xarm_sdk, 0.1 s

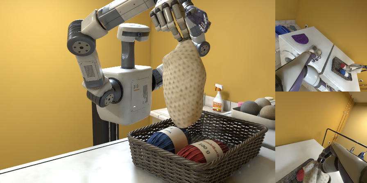R 583 -468 1639, 47 -9 -88, 23 -95 23, 2, tips 21 31 127, 21 49 122, 4 47 119, -10 40 66, -21 39 60. L 362 92 1699, 17 -89 -42, -90 -31 30, 96, tips 15 12 123, 21 -106 124, 4 -106 125, -13 -107 122, -28 -104 102. Camera 879 -1078 1651, -57 79 -22, 81 58 1
right.set_servo_cartesian([582.6, -467.6, 1639.2, 165.4, -25.2, 20.2])
right.set_gripper_position(17)
right.move_thumb(21.4, 31.0, 126.7)
right.move_index(20.8, 49.0, 121.5)
right.move_middle(4.3, 47.0, 118.5)
right.move_ring(-9.7, 40.4, 66.3)
right.move_little(-21.0, 38.7, 59.9)
left.set_servo_cartesian([361.6, 92.2, 1699.3, 144.7, -58.9, -39.8])
left.set_gripper_position(850)
left.move_thumb(15.0, 12.0, 123.1)
left.move_index(21.1, -105.6, 124.2)
left.move_middle(4.0, -106.2, 125.3)
left.move_ring(-12.6, -106.9, 121.5)
left.move_little(-28.2, -104.4, 102.2)

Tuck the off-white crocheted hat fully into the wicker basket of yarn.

right.set_servo_cartesian([608.2, -417.2, 1632.2, 164.1, -24.5, 24.2])
right.set_gripper_position(0)
right.move_thumb(20.2, 38.5, 125.1)
right.move_index(20.6, 45.6, 120.0)
right.move_middle(4.4, 46.3, 118.2)
right.move_ring(-9.8, 40.7, 66.4)
right.move_little(-20.8, 38.6, 59.9)
left.set_servo_cartesian([361.3, 92.8, 1699.5, 144.7, -59.0, -39.8])
